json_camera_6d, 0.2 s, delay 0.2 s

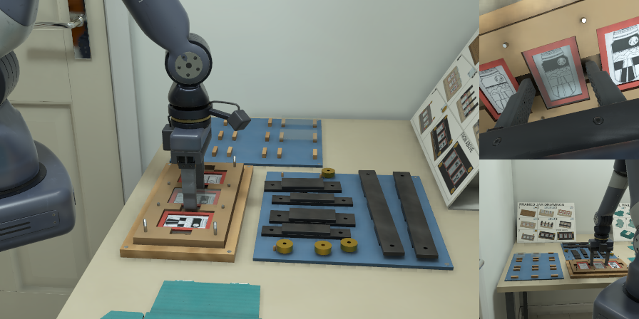R -75 53 1014, 1 92 40, -11 40 -91, 64. Base. Camera 480, -2 -92 -40
{"arm": {"position": [-0.075, 0.053, 1.014], "rotation": [0.994, 0.033, -0.103, -0.107, 0.395, -0.912], "gripper": 0.064}, "base": [0.000, 0.000, 0.000]}

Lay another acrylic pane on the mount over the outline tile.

{"arm": {"position": [-0.072, 0.034, 1.011], "rotation": [0.994, 0.034, -0.103, -0.108, 0.395, -0.912], "gripper": 0.064}, "base": [0.000, 0.000, 0.000]}
